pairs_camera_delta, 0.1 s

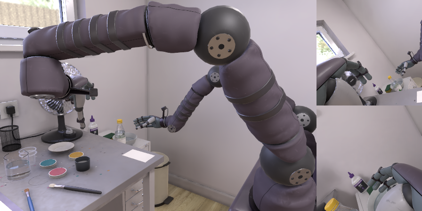R -125 111 1318, -95 29 -12, -19 -23 95, 100, tips 15 -16 140, 21 100 140, 4 99 140, -12 100 136, -27 103 121. L -222 14 700, 0 66 75, 0 75 -66, 100, tips 15 15 139, 24 -100 141, 6 -99 141, -9 -32 70, -22 -32 62. Camera 452, 1 -97 -23

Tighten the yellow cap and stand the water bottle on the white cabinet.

R: position x=+34 y=-33 z=-1 rotation rx=-0.1 ry=-0.3 rz=-0.1 thumb thumb_x=-1 thumb_y=+0 thumb_z=+0 index index_x=+0 index_y=+1 index_z=+0 middle middle_x=-1 middle_y=+0 middle_z=+0 ring ring_x=+0 ring_y=+0 ring_z=+0 little little_x=+0 little_y=+0 little_z=+0 | L: position x=+0 y=+0 z=+0 grip=+1 thumb thumb_x=+0 thumb_y=+0 thumb_z=+1 index index_x=+0 index_y=+0 index_z=+0 middle middle_x=-1 middle_y=+0 middle_z=+0 ring ring_x=+0 ring_y=+0 ring_z=+0 little little_x=+0 little_y=+0 little_z=-1
